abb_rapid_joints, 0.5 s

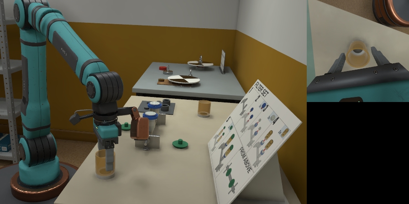R joints 73 1 113 0 66 -73, 231 -554 830, 0 0 -100, 0 100 0, 78. Camera 24 -1354 1273, 39 87 -30, 92 -39 4
MoveAbsJ [73.0,1.1,112.5,0.0,66.2,-72.9], vmax, fine, tool0;
g_MoveTo 77.8;

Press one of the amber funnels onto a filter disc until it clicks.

MoveAbsJ [72.9,0.9,112.2,0.0,66.8,-72.8], vmax, fine, tool0;
g_MoveTo 46.8;
